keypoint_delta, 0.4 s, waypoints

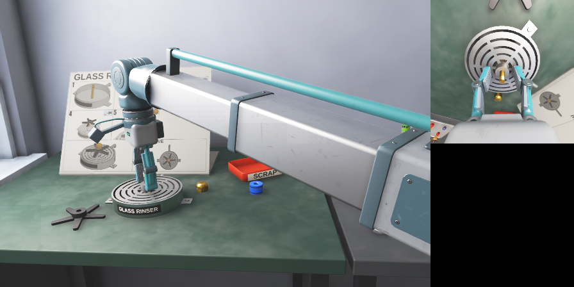R -170 308 765, 0 100 0, -51 0 86, 46. Base. Camera 362, -2 29 96, 100 6 0

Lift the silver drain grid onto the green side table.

R500505500479501535520500466 B500500500
